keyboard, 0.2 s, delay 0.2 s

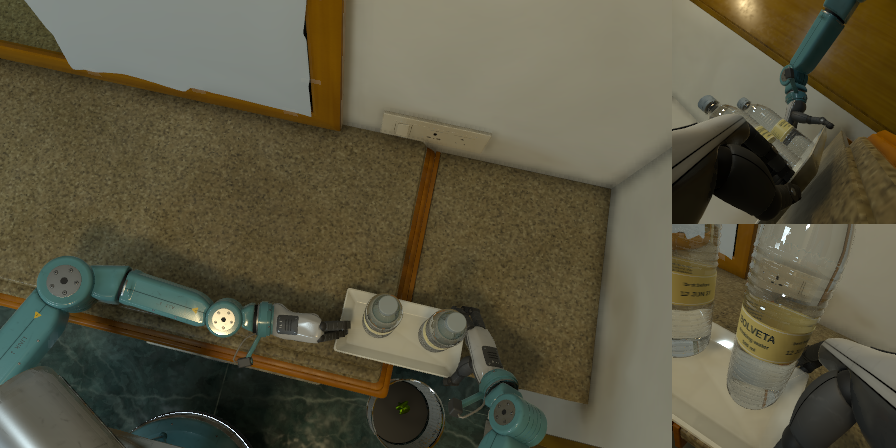R 226 1111 66, -35 93 11, 18 -5 98, 96, tips 16 -21 117, 20 115 119, 3 112 121. L 11 1104 94, 74 67 6, -67 73 15, 0, tips 14 -37 123, 18 -51 125, 4 -52 124. Camera 1900, 0 96 27, 100 0 0

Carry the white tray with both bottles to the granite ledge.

R> d13 f5 s10 thumb -1 -1 0 L> d14 f5 s9
